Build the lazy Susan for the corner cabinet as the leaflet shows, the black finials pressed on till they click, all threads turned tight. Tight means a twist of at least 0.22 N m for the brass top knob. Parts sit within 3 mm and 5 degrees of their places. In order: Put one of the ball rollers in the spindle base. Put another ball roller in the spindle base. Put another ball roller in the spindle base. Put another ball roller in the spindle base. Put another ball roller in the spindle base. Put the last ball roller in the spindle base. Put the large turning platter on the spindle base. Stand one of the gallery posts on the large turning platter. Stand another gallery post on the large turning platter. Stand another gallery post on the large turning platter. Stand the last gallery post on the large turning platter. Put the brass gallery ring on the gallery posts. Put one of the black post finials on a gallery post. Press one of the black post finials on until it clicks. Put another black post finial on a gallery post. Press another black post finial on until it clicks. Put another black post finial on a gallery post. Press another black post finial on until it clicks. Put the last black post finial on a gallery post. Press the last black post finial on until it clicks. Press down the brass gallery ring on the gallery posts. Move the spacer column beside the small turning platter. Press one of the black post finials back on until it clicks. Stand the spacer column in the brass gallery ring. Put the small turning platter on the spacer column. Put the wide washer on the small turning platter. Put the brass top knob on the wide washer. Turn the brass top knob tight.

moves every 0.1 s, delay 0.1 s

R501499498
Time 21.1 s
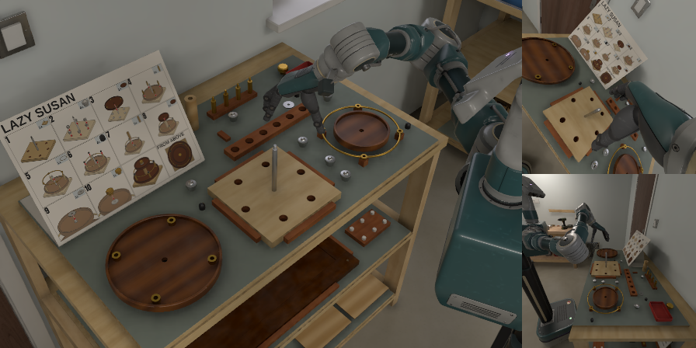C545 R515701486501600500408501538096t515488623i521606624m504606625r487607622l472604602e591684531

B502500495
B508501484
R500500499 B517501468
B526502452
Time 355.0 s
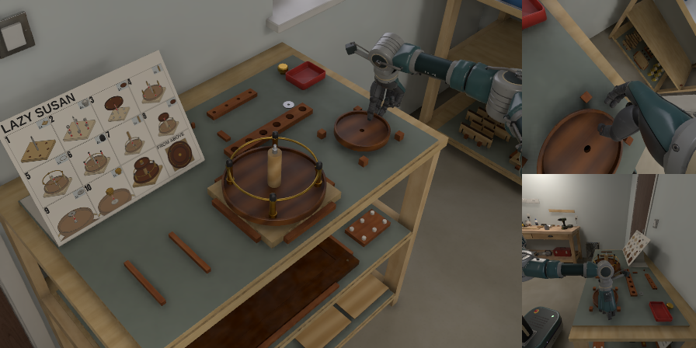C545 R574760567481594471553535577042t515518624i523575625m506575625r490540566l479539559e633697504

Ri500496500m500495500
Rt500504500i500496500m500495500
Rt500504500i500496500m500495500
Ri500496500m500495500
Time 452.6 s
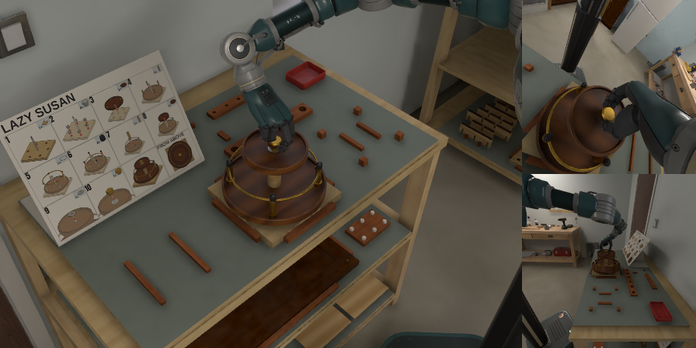C545 R506722496501600500569500427024t509527624i524565625m507567625r490543556l478542551e556649538

R500500498500518501500
R500499498500522500500
R500499498500521500500t515535485i497484495
R500499498500514501500
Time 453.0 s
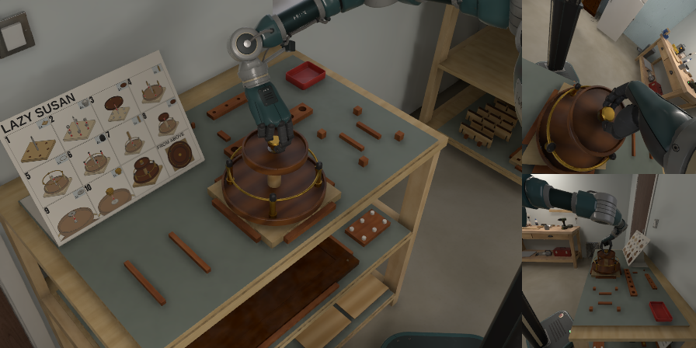C545 R506722496502600501551500414024t509527624i524565625m505567625r490543556l478542551e560649542

R500499498500507501500
hold
Rt517535485i496484494
hold
R500500498500507501500t518535485i496483494
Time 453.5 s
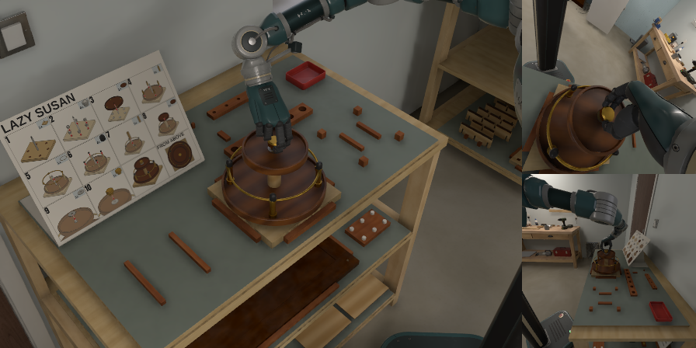C545 R506722496501600501543500410024t509527623i525565625m505567625r490543556l478542551e562649544

R500499499500512501500
R500499499500515501500t519536485
R500499499500515500500
R500499499500510500500
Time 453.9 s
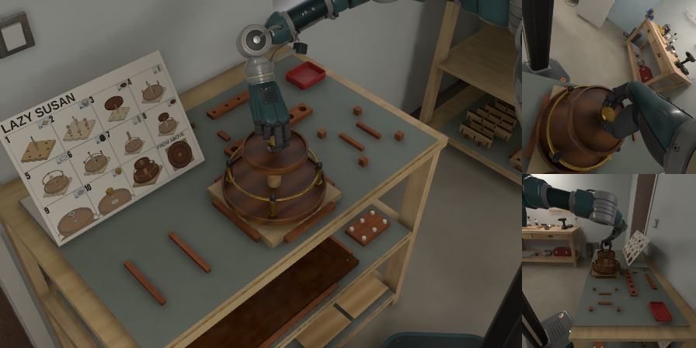C545 R506722496501600501532500405024t509527623i525564625m505567625r490543556l478542551e565648547

Rt520536484i495483493
R499499499500503501500
hold
hold
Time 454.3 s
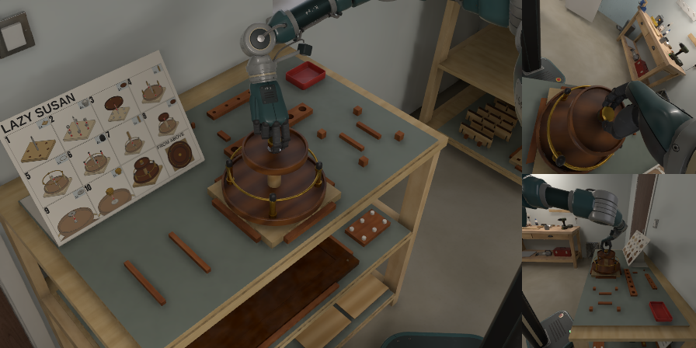C545 R506722496501600501526500403024t509527624i525564625m505568625r490543556l478542551e566648548

Rt515528490i497486495m500486494
Rt506510498i499495499m500495499
Rt500499500i500501500m500501500
Rt500499500i499502500m500501500
R500500499t501498500i499502500m500502500
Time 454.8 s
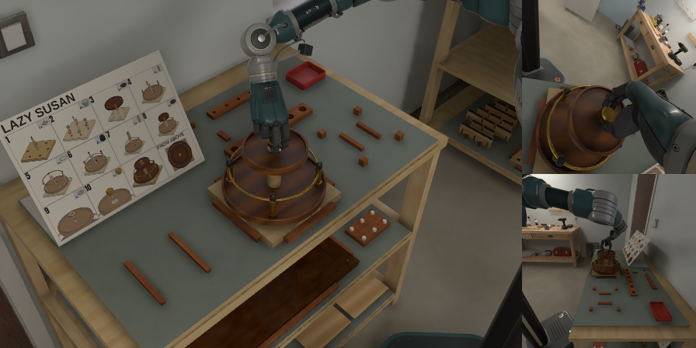C545 R506722496501600500525500403025t509527624i526565625m505568626r490543556l478542551e566648548

Rt500498500i500501500m500502500
Rt501494500i500504500m500505500r500499501l500499501
Rt503493500i499509500m501506500r500499502
Rt504495501m501504500r500498506l501498505
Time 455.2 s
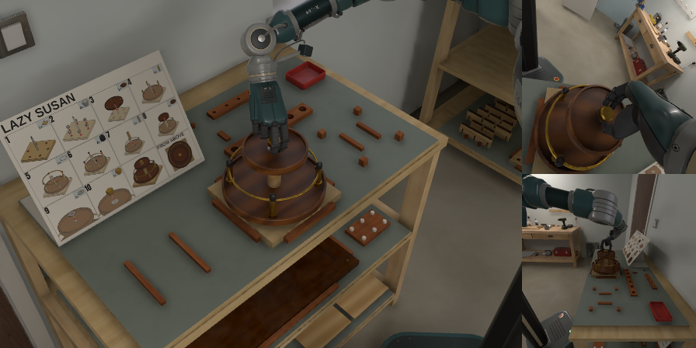C545 R505722496501600500523500403032t509523624i525569625m505571626r490543556l478542551e566648548

Rt504498501i499503500r500499504l501499504
Rr500498507l501498504
Rt502500500l501498503
Rr500499504
